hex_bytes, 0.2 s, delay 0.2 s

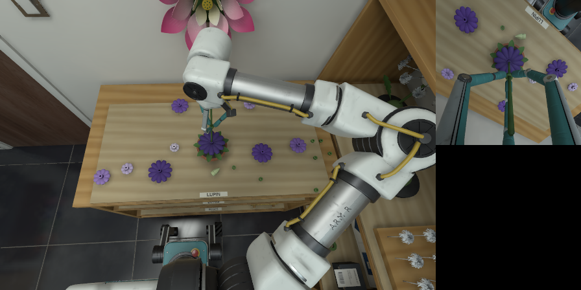R -8 595 337, 0 100 0, -99 0 -15, 12, tips 0 -11 199, 12 7 200, -10 6 200. Base. Camera 1587, 2 91 40, 100 -2 0

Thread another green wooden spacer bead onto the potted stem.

8017FA809800800800FFF800800800800800800800800800800800800
